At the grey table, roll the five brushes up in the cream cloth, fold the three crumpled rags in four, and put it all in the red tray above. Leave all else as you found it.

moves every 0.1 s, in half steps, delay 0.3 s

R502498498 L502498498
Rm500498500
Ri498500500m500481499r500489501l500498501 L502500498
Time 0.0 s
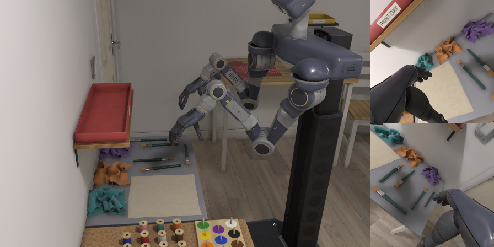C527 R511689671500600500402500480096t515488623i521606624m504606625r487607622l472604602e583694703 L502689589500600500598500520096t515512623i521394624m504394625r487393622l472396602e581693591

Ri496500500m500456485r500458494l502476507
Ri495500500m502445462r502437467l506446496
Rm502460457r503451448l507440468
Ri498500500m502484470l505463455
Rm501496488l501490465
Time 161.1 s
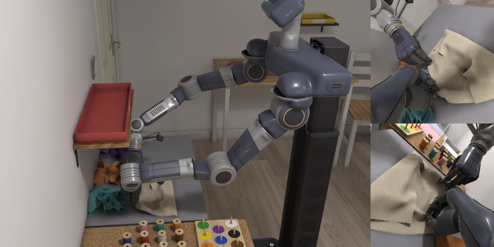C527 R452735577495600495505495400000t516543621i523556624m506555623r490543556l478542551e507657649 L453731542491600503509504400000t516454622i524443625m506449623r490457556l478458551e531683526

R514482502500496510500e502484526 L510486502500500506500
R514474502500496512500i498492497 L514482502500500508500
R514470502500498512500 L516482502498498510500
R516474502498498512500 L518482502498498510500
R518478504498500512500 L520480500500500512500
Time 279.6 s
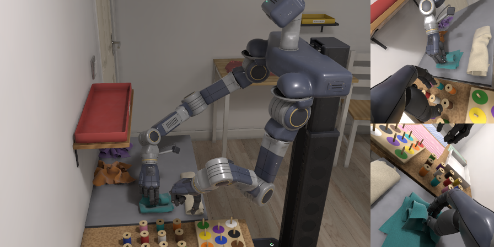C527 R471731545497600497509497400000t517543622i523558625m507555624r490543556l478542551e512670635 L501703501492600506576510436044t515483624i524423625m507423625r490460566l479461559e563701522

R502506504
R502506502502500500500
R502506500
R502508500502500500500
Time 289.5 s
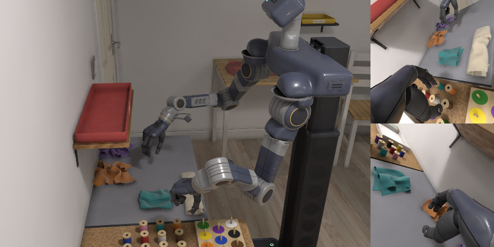C527 R466713605482597482434474429038t515522624i523575625m506576625r490540566l479539559e554684678 L501703501492600506576510436044t515483624i524423625m507423625r490460566l479461559e563701522

hold
Rl500500499
B500497500
B500488500
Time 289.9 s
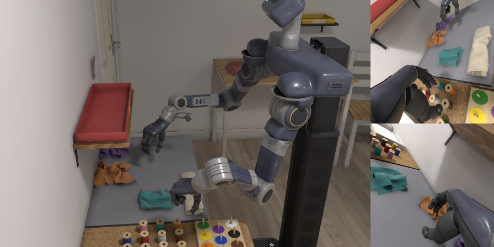C527 R466713607482597481432474432040t515519624i524574625m506574625r490540566l479539560e555684678 L501703501492600506576510436044t515483624i524423625m507423625r490460566l479461559e563701522

B500475501
B500462501
B500452501
R502500508 B500444502
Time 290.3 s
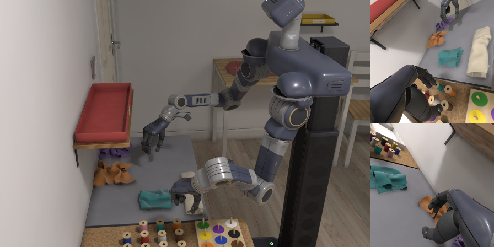C527 R466713609482597482432474431040t515519624i524574625m506574625r490540566l478539559e555684680 L501704504492599507576510436044t515483624i524423625m507423625r490460566l479461559e563701524

B500440502
B501440502
B501443501
B500447501
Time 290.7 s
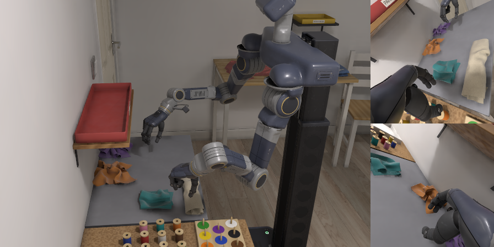C527 R463713635482597481432474431040t515519624i524574625m506574625r490540566l478539559e552684707 L499703530492600506577510436044t515483624i524423625m507423625r490460566l479461559e561701550

B500455501
B500466501
B500479501
B500491501
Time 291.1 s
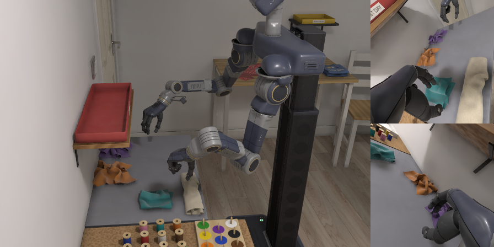C527 R461713655482597481433474431040t515519624i524574625m506574625r490540566l478539559e550684725 L497703551493600506577509437044t515483624i524423625m507423625r490460566l479461559e559701569

hold
hold
hold
hold
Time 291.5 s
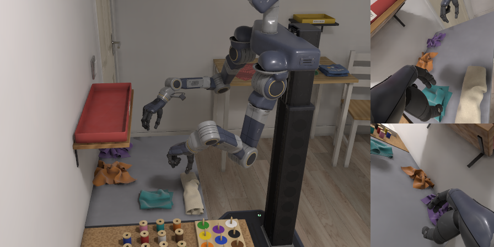C527 R460713663482596481433474431040t515519624i524574625m506574625r490540566l478539559e548684735 L496703558492600506577509437044t515483624i524423625m507423625r490460566l479461559e558701579

hold
hold
hold
hold
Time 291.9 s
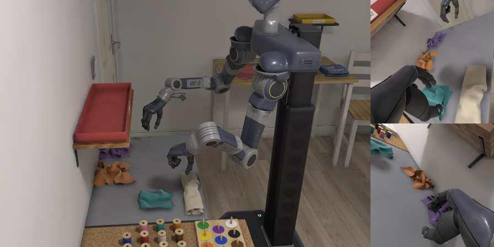C527 R460713662482597481433474431040t515519624i524574625m506574625r490540566l478539559e549684735 L497703558492600506577510437044t515483624i524423625m507423625r490460566l479461559e558701579

Lt505498501i500496500m500499500
Lt529484498i501480499m500487502r500500505l500500502
Lt549462486i502459491m499461500r499490535l500501513
Lt547443468i502447478m498440488r494448553l492478540
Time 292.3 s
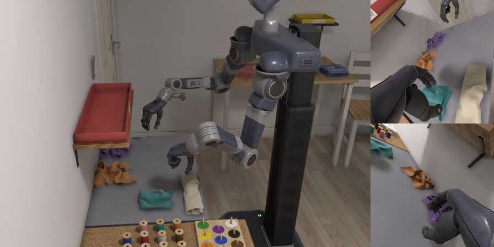C527 R460713662482597481433474431040t515519624i524574625m506574625r490540566l478539559e548684735 L496703558492600506577510437045t516483624i524423625m507423625r490460566l479461559e558701579

Lt518435456i501459477m498443477r493404529l483435536
Lt490448463m498465478r494413499l479423512
Lt488473479i501491491r498453482l488441485
Lt494493495i499500500m500497497l498480488
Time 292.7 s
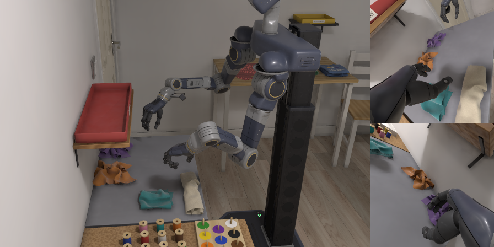C527 R460713662482597481433474431040t515519624i524574625m506574625r490540566l478539559e548684735 L496703558492600506577510437046t573426595i526367607m505362616r485408622l471438601e558701579

Lt500508507i494522518m499521515r501507504l500494495
Lt493522513i490556529m499568520r502543516l502519512
Lt481534512i493579521m501598488r505585497l511559510
Lt469542500i498568506m503577457r506583460l517576481
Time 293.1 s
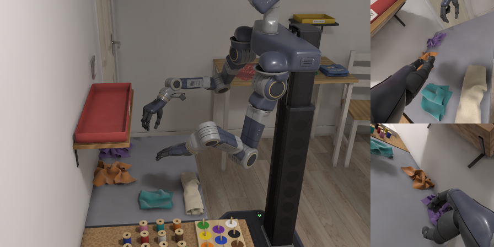C527 R460713662482597481433474431040t515519624i524574625m506574625r490540566l478539559e548684735 L496703558492600506577510437029t561400576i526361601m504350605r483362604l460382590e558701579

Lt471535495i500538497m503536453r505549451l514555460
Lt482520493l509519463
Lt492509497i500504499
Lt495503496m500501498r500500494l500499494
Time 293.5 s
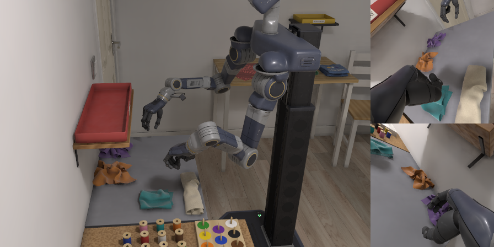C527 R460713662482597481433474431040t515519624i524574625m506574625r490540566l478539559e548684735 L497703558492600506577510437000t531445586i517448626m506454582r490459579l475460577e558701579

Rt504502500i501504500m500501501
Rt529516498i501520500m500511502r500499504l500500501 Lr500499497
Rt548538486i502541493m500534503r498509534l500499513 Lt499501498
Rt546556469i502556477m499563487r493551553l493521540 Li500501500
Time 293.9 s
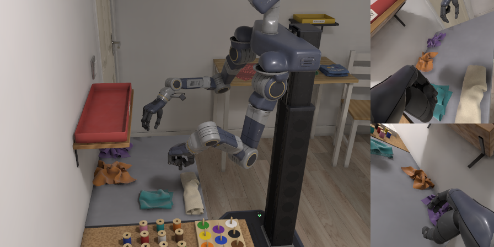C527 R460713662482597481433474431041t516519624i524575625m506575625r490540566l478539559e548684735 L496703558492600506577510437000t522455582i517451625m506457575r490460567l477461560e558701579

Rt518563457i501542477m498561477r493595530l483565537 Lt500500499
Rt491550463i501523483m498535481r494587499l479577512
Rt485528479i500509491m499511491r499548482l487558486
Rt491509495i499501500m500500499l497523486
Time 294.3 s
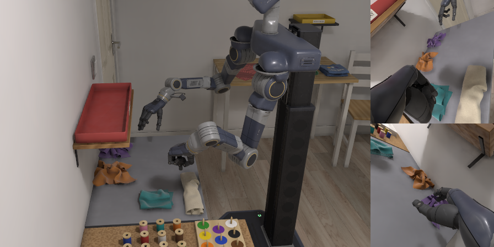C527 R460713662482597481433474431047t570564604i526626612m506626622r485569616l477548591e548684735 L496703558492600506577510437000t521456580i517452625m506457575r490460566l477461559e558701579

Rt498494505i493478517m499477513r501494504l501505496
Rt494479512i490444528m499431514r503455517l503480512
Rt484465511i493421521m501405481r506414496l510442512
Rt472457502i498436507m503427454r506417459l516425481
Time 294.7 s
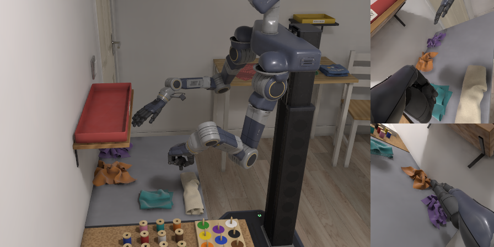C527 R460713662482597481433474431026t559602576i526639602m504646609r482638604l459619589e548684735 L496703558492600506577510437000t521456580i517453624m506457575r490460566l477461559e558701579

Rt473463494i501464497m502469460r504453451l513446458
Rt481476495i500489498l510480463
Rt492490496i500496499m500499493l503498487
Rt496498497i500497499r500500494l501500495
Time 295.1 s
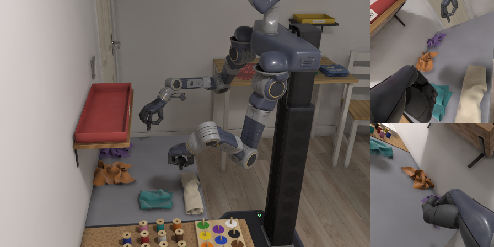C527 R460713662482597481433474431000t532556585i517553626m506544582r489541578l475540577e549684735 L496703558492600506577510437000t521456580i517453624m506457575r490460566l477461559e558701579

R496502484t499499498m500500496 L488506510502496502500
R486510458498502502500t499499499 L464518526504490506500
R476514438498506504500t497499498i500499500 L446528536504486508500
R474516432498506504500 L440532540506486510500
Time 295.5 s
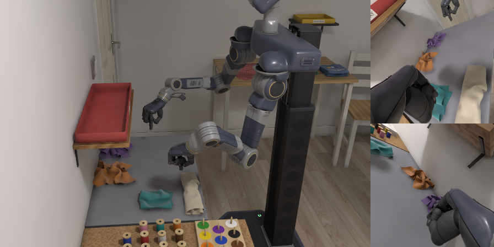C527 R460713662482597481433474431000t524545582i517549625m506544575r490540568l478539561e549684735 L496703558492600506577510437000t521456580i517453624m506457575r490460566l477461559e558701579

R476516432498504504500 L440532540506486512500
R476514434496504504500 L442530540506484512500
R476514434496506504500 L442530542506484510500
R476514432498506504500 L442530542504484510500
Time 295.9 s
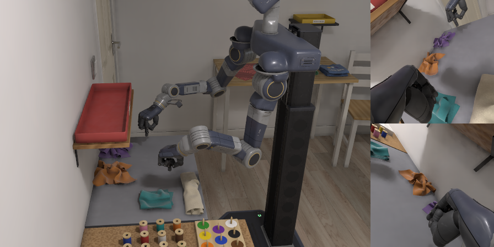C527 R455717649480596481431472433000t521544580i517547624m506544574r490540566l478539559e542687728 L484710566486599509582517445000t521456580i517453624m506457575r490460566l477461559e563702582

R476514434498506504500 L440530540504484512500
R476516436496504504500 L440530540506484512500
R478516442496504504500e466496462 L444530540506486510500
R478516450498504504500 L446530536504488510500
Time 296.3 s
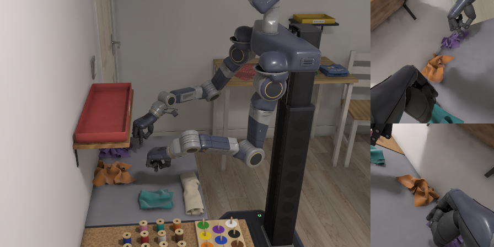C527 R449720634477595479429469436000t521544580i517547624m506544574r490540566l478539559e534689718 L470716575478597511586525456000t521456580i517453624m506457575r490460566l477461559e566703584

R478518460 L452528530502490508500
R480518470498502502500 L460528522502492506500
R482520478 L466526514
R482522486 L470526512
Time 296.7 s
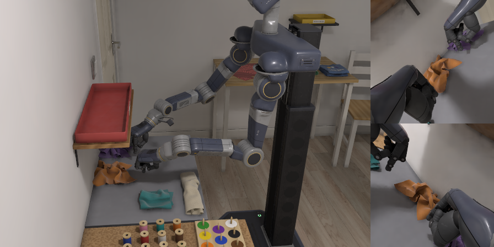C527 R444724622475594478428467438000t521544580i517547624m506544574r490540566l478539559e527688710 L457723583470595512588532465000t521456580i517453624m506457575r490460566l477461559e566703585

R486516492 L478518508
hold
L500500500
R504498500
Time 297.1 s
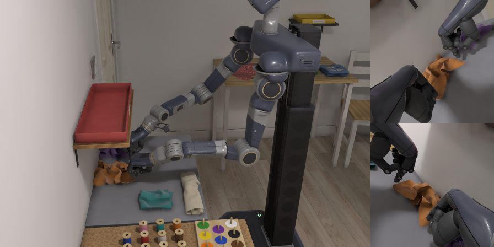C527 R440729617475594478428466439000t521544580i517547624m506544574r490540566l478539559e523687704 L449729586469594512589534468000t521456580i517453624m506457575r490460566l477461559e562702586

hold
hold
hold
R502500500
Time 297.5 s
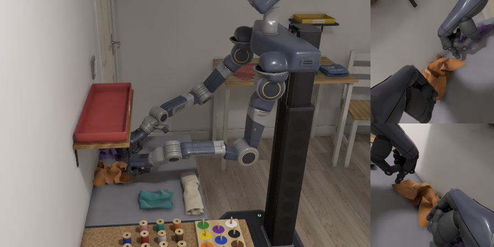C527 R439729617474594478428466439000t521544580i517547624m506544574r490540566l478539559e522686704 L448730586468594512588534468000t521456580i517453624m506457575r490460566l477461559e561702586

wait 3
R502508500 L502508500
R502516500 L504516500
R502520500 L504520500
R502518500 L502518500
R502514500 L502514500
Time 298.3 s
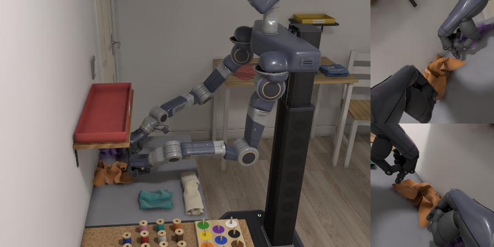C527 R439731617474594478428466439000t521544580i517547624m506544574r490540566l478539559e523687703 L449731586468594512588534468000t521456580i517453624m506457575r490460566l477461559e562702586

R502510500 L502510502
R502506500 L502508502
R502506502 L502506500
L502504500
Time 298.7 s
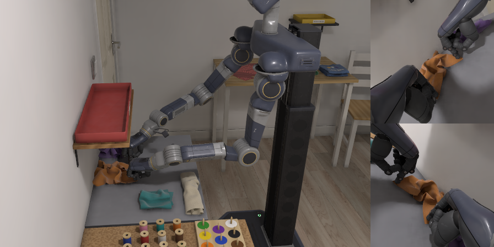C527 R439734617474594478428466439000t521544580i517547624m506544574r490540566l478539559e523687702 L449735586468594512589534468000t521456580i517453624m506457575r490460566l477461559e562702586

hold
Ri500501500
R500502500 Li500498501
Ri500502501
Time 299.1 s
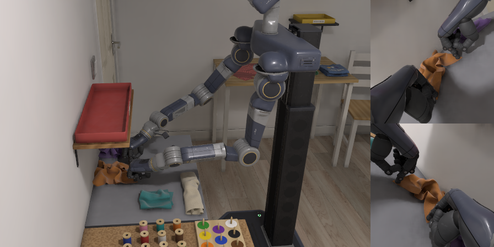C527 R439736617474594478428466439000t521544580i517547624m506544574r490540566l478539559e523687702 L449736586468594512588534468000t521456580i517453624m506457575r490460566l477461559e562702586

R502500500
R506502502 L506502502
R512502506502502500500i499503501 L510502502500498498500
R520502510502504498500 L516502504500498496500i499499500
R526502514502504496500 L522502504498498496500
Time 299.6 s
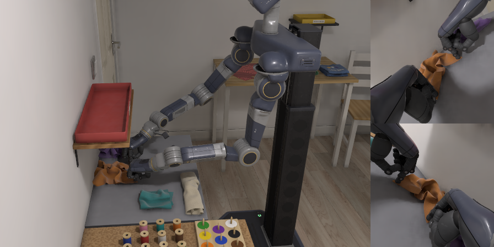C527 R439736617474594478428466439000t521544580i518547624m506544574r490540566l478539559e523687702 L449736586468594512588534468000t521456580i518452625m506457575r490460566l477461559e562702586

R532502520504504494500i500498499 L528502504498498494500
R536502522504506494500 L530502506498498492500i500503499
R536502522504506494500i500497499 L530502506498498492500i500504499
R536502522506506494500i500496499 L532502506498498492500i501505499
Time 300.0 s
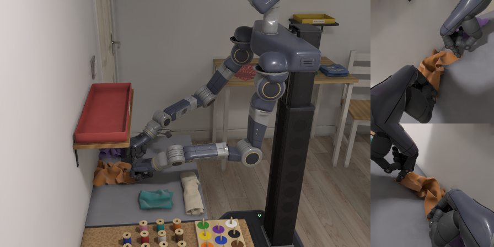C527 R444736620476595480426469441000t521544580i517551625m506544574r490540566l478539559e529691704 L453736586470595510590531470000t521456580i517449625m506457575r490460566l477461559e566703586

R536502522506506494500e530512508 L532502504498498492500
R538502522504506492500 L532502504498496492500
R538502522504506492500 L530502504496496492500
R538502522506506494500i500498499 L530504506496498492500
